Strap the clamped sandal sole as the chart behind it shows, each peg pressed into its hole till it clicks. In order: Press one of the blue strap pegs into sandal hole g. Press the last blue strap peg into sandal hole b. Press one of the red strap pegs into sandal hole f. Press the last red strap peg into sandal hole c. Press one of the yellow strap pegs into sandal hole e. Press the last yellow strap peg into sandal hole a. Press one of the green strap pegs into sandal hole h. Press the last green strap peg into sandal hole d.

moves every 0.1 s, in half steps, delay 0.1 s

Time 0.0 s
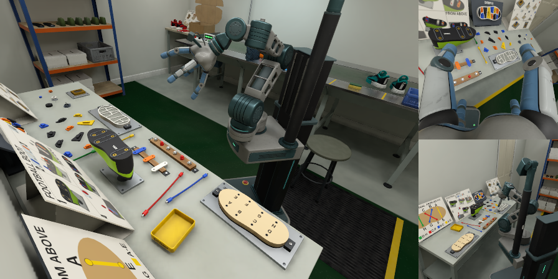C534 R476571459426567502520518596160t500407658i593500658m500593658r407500658e575551489

hold
R500494500
R500482500e500482500
R500466500e500464500
R500452500e501454499
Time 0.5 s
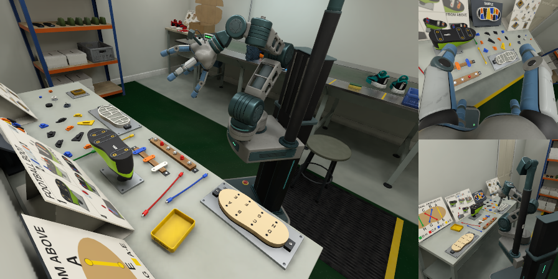C534 R476568459426567502520518596160t500407658i593500658m500593658r407500658e575550488

R500448500e500452494
R500450500e500454497
R499456501e500458500
R499460501e499460501
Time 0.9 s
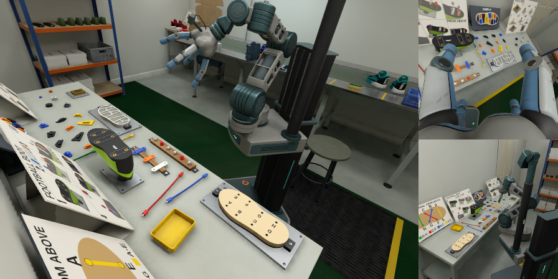C534 R476557459426567502520518596160t500407658i593500658m500593658r407500658e575540488

R500468500e500464506
R500482500e500476508
hold
hold
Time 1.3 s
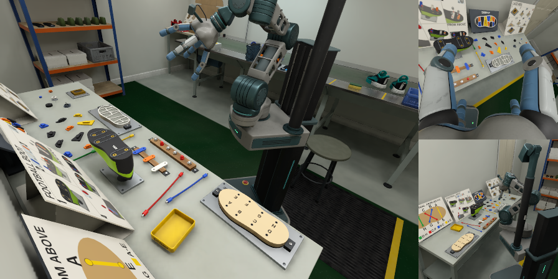C534 R476552459426567502520518596160t500407658i593500658m500593658r407500658e575532489

hold
hold
hold
R500500500 B500500505
B500500514
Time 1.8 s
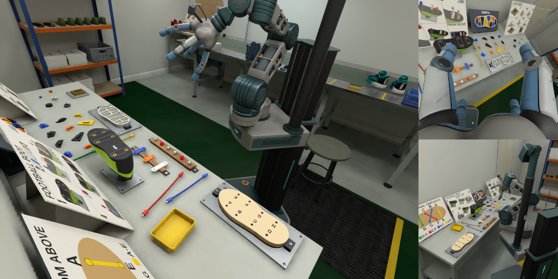C534 R476552459426567502520518596160t500407658i593500658m500593658r407500658e575532489

B500500527
R501500499 B500500538
B500500548
R501500499 B500500557
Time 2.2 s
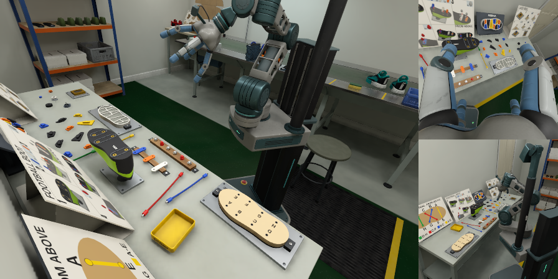C534 R479552453426567498514518597160t500407658i593500658m500593658r407500658e575532488

B500500564
B500500570
B500500573
B500500576
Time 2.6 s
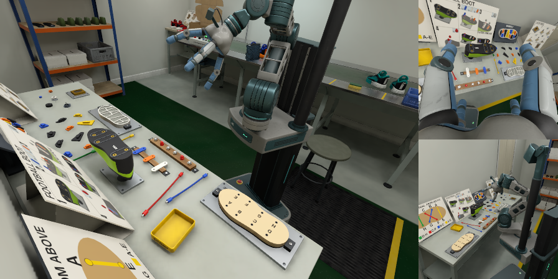C534 R490552433428567483494518598160t500407658i593500658m500593658r407500658e577532488

B500500577
B500500576
R511500502 B499500576
B499500569
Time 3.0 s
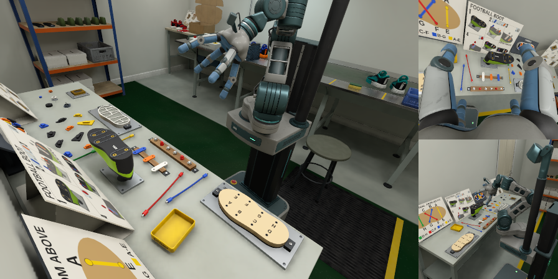C534 R502553413434568467472518594160t500407658i593500658m500593658r407500658e579533488

B499500561
B500500552
B501500542
R507500501 B501500531
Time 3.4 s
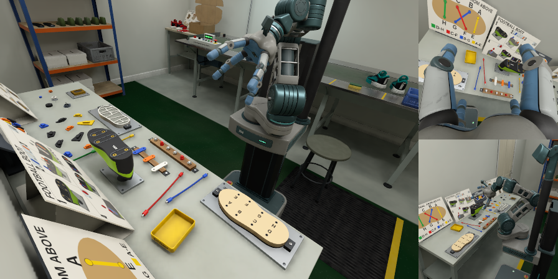C534 R522552402441567455454519587160t500407658i593500658m500593658r407500658e581534490

R500500506 B500500519
B500500508
R503500503
hold
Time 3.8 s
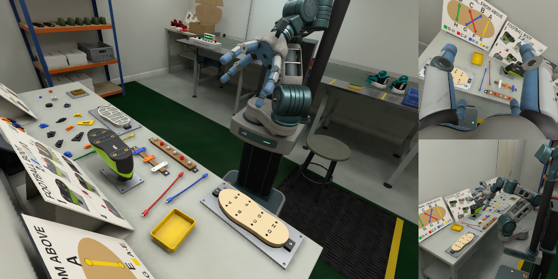C534 R528552399444567451449518584160t500407658i593500658m500593658r407500658e582534490

hold
hold
hold
hold
R506502503
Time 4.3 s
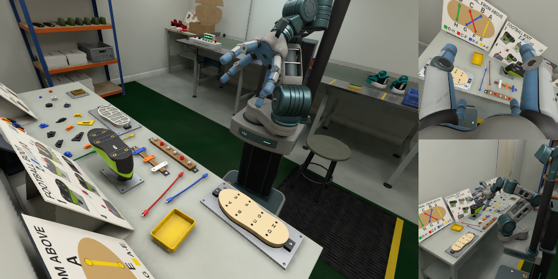C534 R528552399444567451449518584160t500407658i593500658m500593658r407500658e581534490

R510504501500502497500
R514508499501506493500e505478474
R518514495505510488500e518470465
R524522492505512486500e522466458
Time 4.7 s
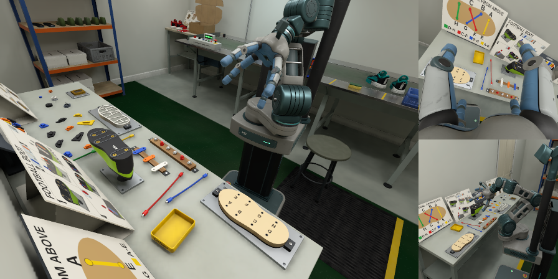C534 R529553398445570453452520586160t500407658i593500658m500593658r407500658e583533490

R527530492506516481500e526464454
R530536495509520478500e530460446
R531542496510522474500e532458439
R531550499513526471500e533460432
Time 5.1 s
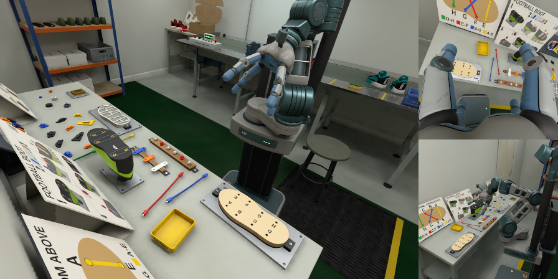C534 R534559397450578463464520591160t500407658i593500658m500593658r407500658e591527483

R530558506516532468500e531460425
R530562512516534468500e524462421
R523562516516534468500e515466422
R509560519516530471500e505472418
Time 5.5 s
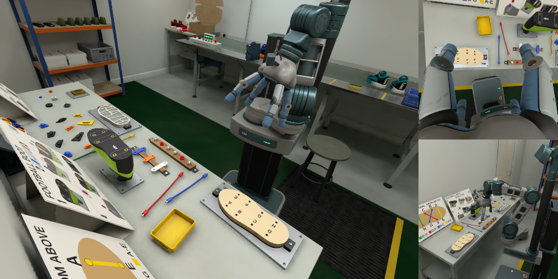C534 R541573398465593485494514599160t500407658i593500658m500593658r407500658e599519472

R488556519515520475500e495478417
R465552514511504483500e484482423
R445548509504488490500e473486429
R432540505496476496500e466490439
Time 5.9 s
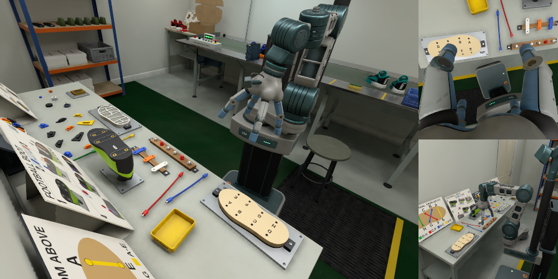C534 R537585401480598497506504600160t500407658i593500658m500593658r407500658e601515460

R427534503489470500500e460494446
R428528501486468503500
R436520501483470506500
R446514502482474508500
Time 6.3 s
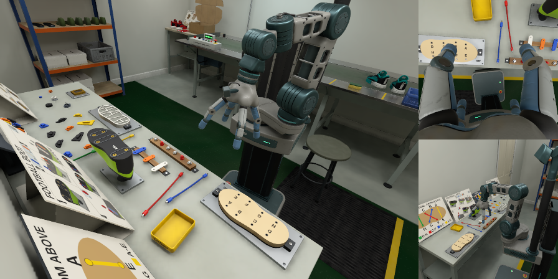C534 R522592401482597487485511598160t500407658i593500658m500593658r407500658e597514451

R459510503485480508500
R469506504486484506500
R479502505490490505500e463498490
R487502505494494503500
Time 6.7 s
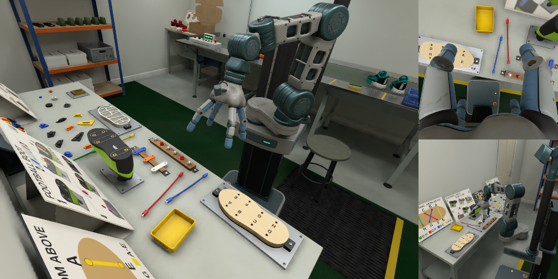C534 R513594401481595474471519594160t500407658i593500658m500593658r407500658e593514447

hold
hold
hold
hold
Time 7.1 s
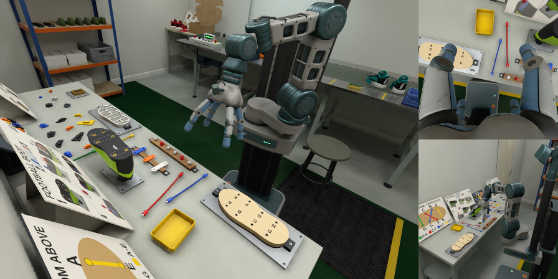C534 R512594401480594473469521593160t500407658i593500658m500593658r407500658e592514447

hold
hold
R504500504
hold
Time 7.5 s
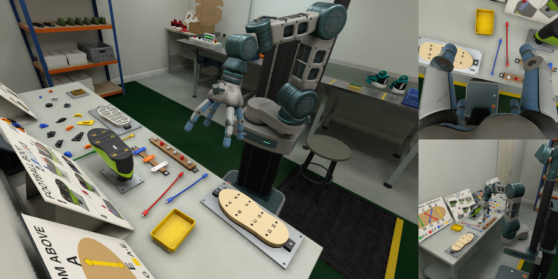C534 R512594401480594473469521593160t500407658i593500658m500593658r407500658e592514447

R503502506
hold
hold
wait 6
R500506503503502497500t500509500i491500500m500491500r509500500
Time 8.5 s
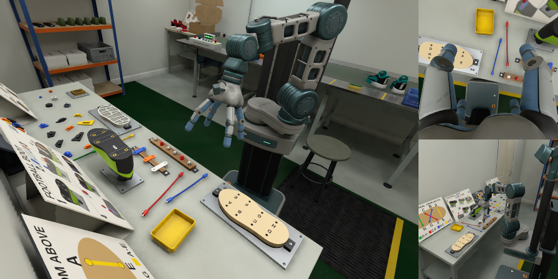C534 R512594402480594473469520593160t500407658i593500658m500593658r407500658e592514447

R497514503507504493500t500512500i488500500m500488500r512500500
R494526503512506490500t500511500i489500500m500489500r511500500
R492534503516508485500t500511499i490500499m500490499r510500499
R490540505520510481500t500511500i489500500m500489500r511500500
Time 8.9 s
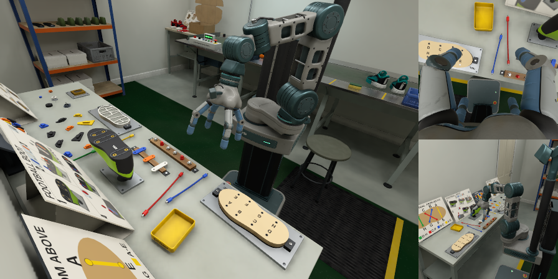C534 R512597402484596478473517595145t500418658i583500658m500583658r417500658e588514446

R489544503523510481500t500511500i489500500m500489500r511500500
R489548503525510479500t500512500i489500500m500488500r511500500
R489548503525510479500t500511500i489500500m500489500r511500500
R486548503526512481500t500511500i489500500m500489500r511500500
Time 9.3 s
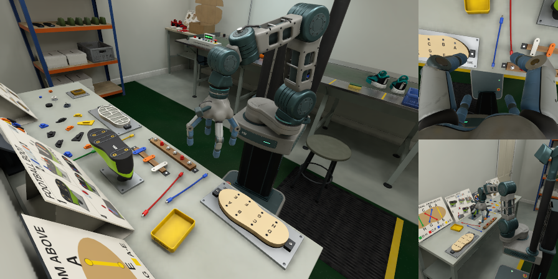C534 R510606403498600495482505598119t500432658i570500658m500570658r430500658e574516439

R486548503525512482500t500512500i489500500m500489500r511500500
R489550503526510483500t500512500i489500500m500489500r511500500
R489554503526510483500t500512500i488500500m500488500r512500500
R489564503521508486500t500512500i488500500m500488500r512500500
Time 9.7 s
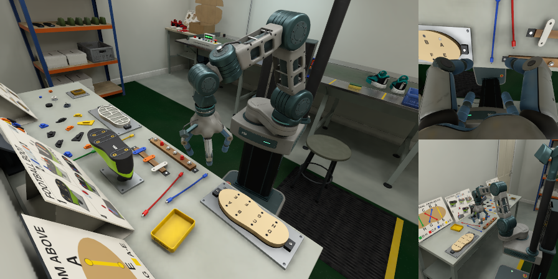C534 R507615403511599511489490599094t500445658i559500658m500559658r441500658e558521428

R490570505514506491500t500512500i488500500m500488500r512500500
R493558505t500513500i487500500m500487500r513500500
R497540503501500499500t500506500i487500500m500487500r513500500e471534476
R500520503t500506500i492500500m500493500r508500500
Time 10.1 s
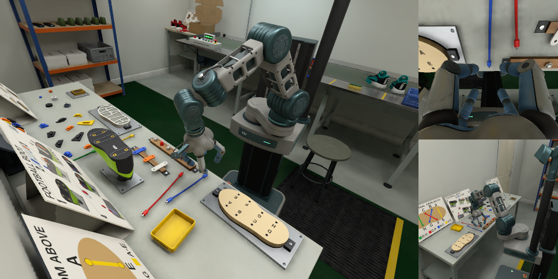C534 R504630404522595524493477597061t500462658i543500658m500543658r457500658e546528420

Ri494500500m500494500r506500500
Rt500504499i495500499m500495499r505500499
Rt500508497i488500496m500488496r512500496
R503500503t500499500i498500500m500498500r502500500
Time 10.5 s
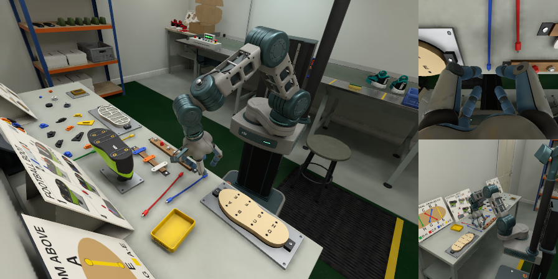C534 R504632404522594524492477597047t500468658i534500658m500534658r466500658e545530420

Rt500498501
hold
hold
R503514503t500512500i488500500m500488500r512500500
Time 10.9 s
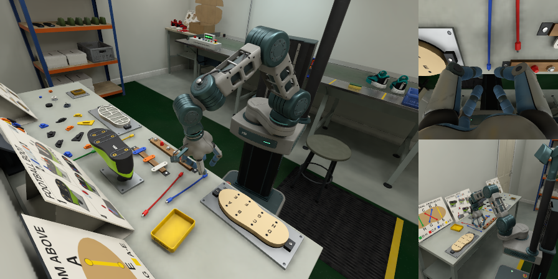C534 R504632404522595524493477597042t500469657i530500657m500530657r470500657e545530420

R502526504
R502536504500502500500t500513500i487500500m500487500r513500500
R500538503t500503499i495500498m500495498r505500498
R503538503t500503500i496500500m500496500r504500500
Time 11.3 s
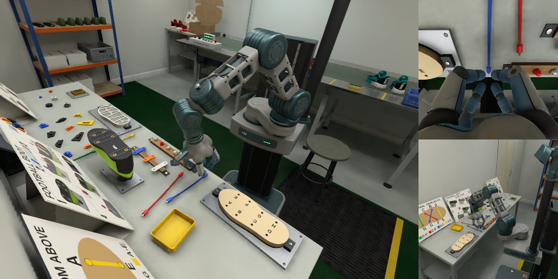C534 R504637404522595524493477597020t500480658i520500658m500520658r480500658e543532419

R503536503500500503500t500503499i496500498m500496498r504500498
R501530501t500502501i499500501m500499501r501500501
R501522501t500500499i499500500m500499500r501500500
R500520503t500498500i502500500m500502500r498500500
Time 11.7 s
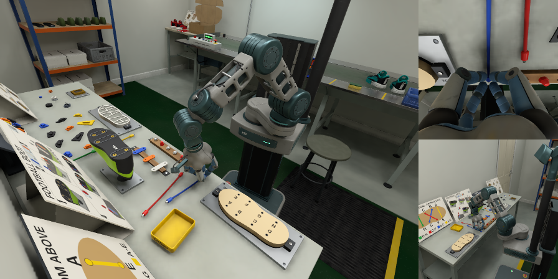C534 R504644404522595524494477597013t500484657i516500657m500516657r484500657e540535417

R502518504t500496500i504500500m500504500r496500500
R503512503t500495500i506500500m500506500r494500500
Rt500493501i507500501
Rt500501502i499500502m500496501r504500501
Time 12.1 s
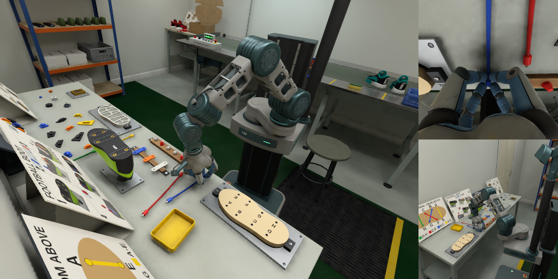C534 R504647404521595524494477597017t500483656i517500656m500519657r481500657e539536417

Rt500500502i500500502m500496500r504500500
Rt500500502m500495500r505500500
Rt500502501i498500501m500495500r505500500
Rm500495500r505500500
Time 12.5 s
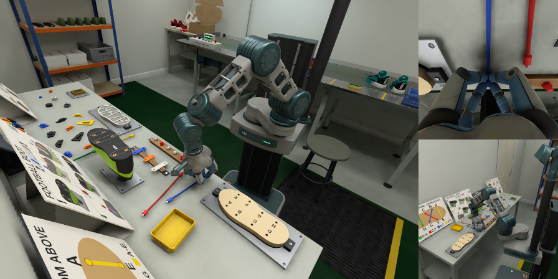C534 R504647404521595524494477597013t500485656i515500656m500518658r483500658e539536417

Rt500503501i498500501m500495500r505500500
Rt500504501i496500501m500500499r500500499
Rt500499500m500500499r500500499
Ri495500500
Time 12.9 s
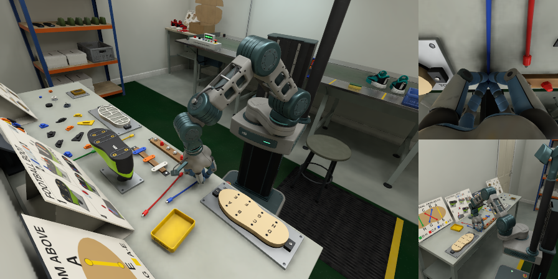C534 R504647404521595524494477597008t500486657i514500657m500514658r486500658e540536417

Rt500503499i497500498m500497499r503500499
Rt500507498i493500496m500493497r507500497
Ri492500495m500492496r509500496
hold
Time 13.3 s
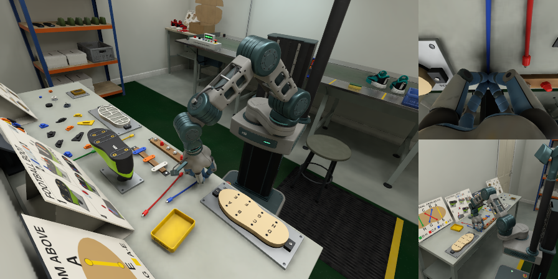C534 R504647404521595524494477597008t500486658i513500658m500513657r486500657e539536417

Rt500506497i492500496
hold
hold
R504496504
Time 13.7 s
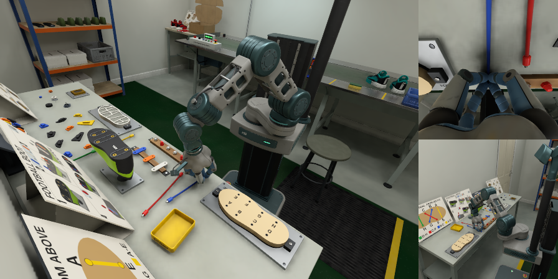C534 R504647404521595524494477597007t500487657i512500657m500513657r486500657e539536417

R504482504499500501500
R504460501493500505500
R506442497489500509500
R508430488485498513500
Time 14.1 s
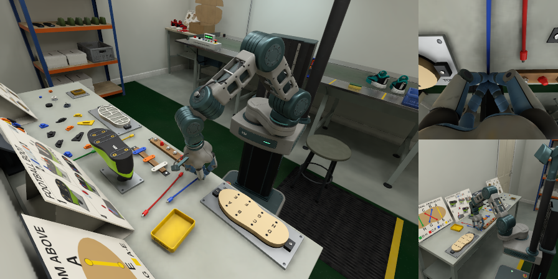C534 R504641404519596521494480598005t500487658i512500658m500511656r489500656e542533419

R512428475484496515500
R517446453486494512500
R520470434492490506500
R522488420497488503500
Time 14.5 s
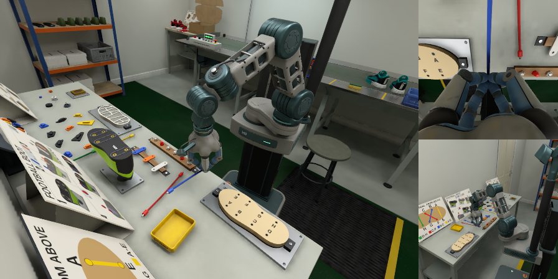C534 R506629398510599512493489599005t500487658i512500658m500511656r489500656e554525424

R522498417500490500500
R522502417500492500500
R524502418499494499500
R525504420499496499500
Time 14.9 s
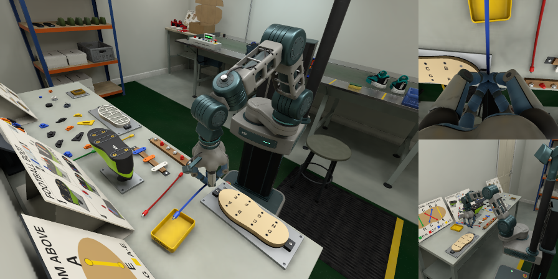C534 R510627377508599512485489598005t500487658i512500658m500511656r489500656e555528417

R521508424501498499500e476548437
R515518440506498497500e473554437
R512526457508498494500
R509532476510500493500
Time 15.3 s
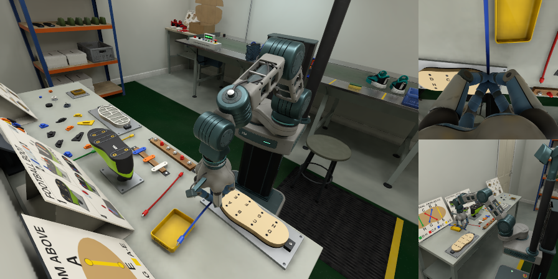C534 R514629362510598516483486598005t500487658i512500658m500511656r489500656e553534407

R505534488511500491500
R501534496511500491500
R501534499510500493500
R501534499510500493500
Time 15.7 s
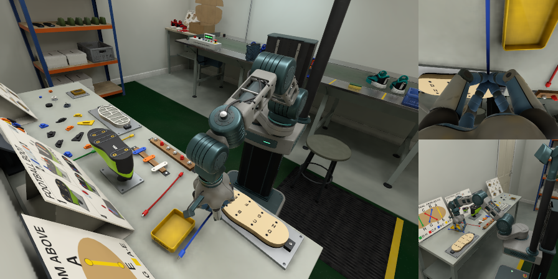C534 R514636359516596524481479596005t500487658i512500658m500511656r489500656e547542399

R503532500510500493500
R501530501508502494500
R502526504
R503516503
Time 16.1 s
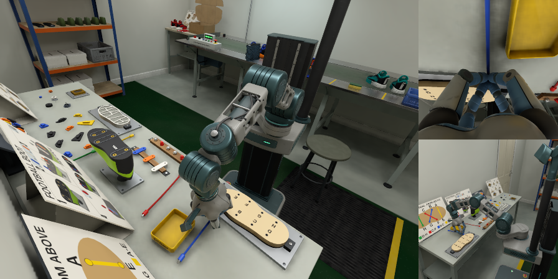C534 R515643359521593531481473594005t500487658i512500658m500511656r489500656e542549394

hold
hold
hold
hold
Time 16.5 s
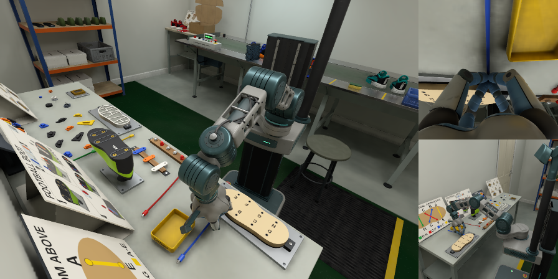C534 R515644359521593530481473595005t500487658i512500658m500511656r489500656e542551394

R502500504500500500500t500505498i494500497m500496499r504500498
Rt500499499i500500498m500502500r498500500
Rt500494500i506500500m500508501r492500501
Rt500493500i508500500m500509501r491500501
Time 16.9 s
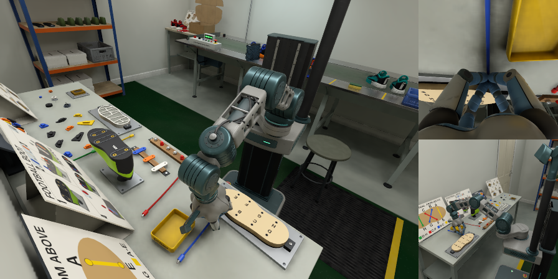C534 R515644359521593531481473594006t500487658i513500657m500512656r488500656e542551394

Rt500494500
hold
Rt500499500
hold
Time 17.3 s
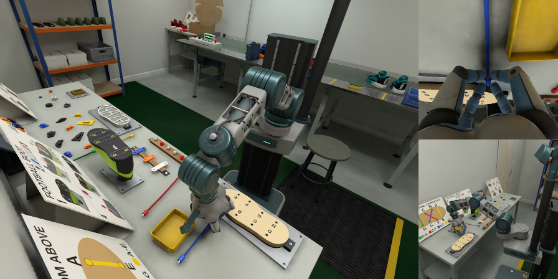C534 R515644359521593530481473594022t500479657i520500657m500520657r480500657e542551394

R503502503499500501500
R501502501494500503500
R501504501492498506500
R500504500490498507500
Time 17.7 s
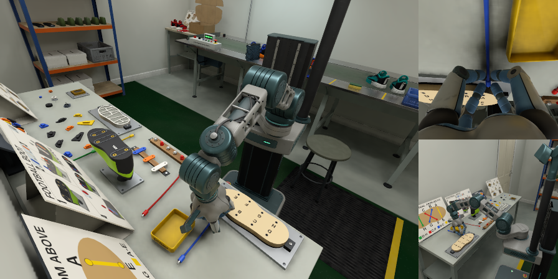C534 R514644358520594528481475595022t500479657i521500657m500520657r480500657e542550394

R500504500489500506500
R500502500488500508500
R501506501490500507500
R501510501493500505500
